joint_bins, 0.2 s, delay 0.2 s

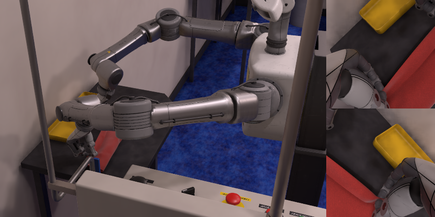R joints 93 24 -92 65 -91 64 -128, 654 68 32, -34 -6 -94, 92 16 -35, 0, tips 19 43 121, 20 58 121, 7 49 67, -11 47 60. L joints 86 62 -99 85 -86 53 -151, 642 254 26, -35 7 -93, -92 18 35, 0, tips 19 -43 121, 20 -57 122, 7 -48 68, -11 -46 60. Torso joints 631. Base. Camera 49 1444 1067, 22 -81 -54, -96 -26 1

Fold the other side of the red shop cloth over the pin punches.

127 127 128 126 128 127 127 0 128 128 128 128 128 128 128 128 128 128 128 128 127 127 128 127 128 128 128 0 128 128 128 128 128 128 128 128 128 128 128 128 128 128 128 128
